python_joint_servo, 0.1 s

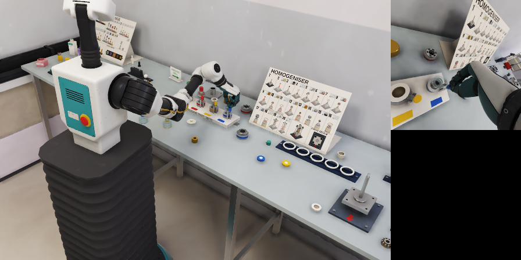R joints 51 -9 52 -38 -82 58, 659 -225 115, 0 0 -100, 59 -81 0, 0, tips 15 41 125, 24 51 126, 7 51 125, -10 40 66, -21 39 60. Torso joints 391. Base. Camera -822 -894 1017, 72 42 -55, 52 -86 2
arm.servo_j([0.887, -0.162, 0.906, -0.661, -1.438, 1.016])
arm.gripper.move(0.000)
arm.move_thumb(0.015, 0.041, 0.125)
arm.move_index(0.024, 0.051, 0.126)
arm.move_middle(0.007, 0.051, 0.125)
arm.move_ring(-0.010, 0.040, 0.066)
arm.move_little(-0.021, 0.039, 0.060)
torso.move(0.391)
base.move(0.000, 0.000, 0.000)

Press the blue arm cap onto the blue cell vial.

arm.servo_j([0.881, -0.160, 0.897, -0.661, -1.426, 1.024])
arm.move_thumb(0.015, 0.046, 0.123)
arm.move_index(0.023, 0.047, 0.124)
arm.move_middle(0.006, 0.047, 0.124)
arm.move_ring(-0.010, 0.040, 0.063)
arm.move_little(-0.021, 0.039, 0.057)
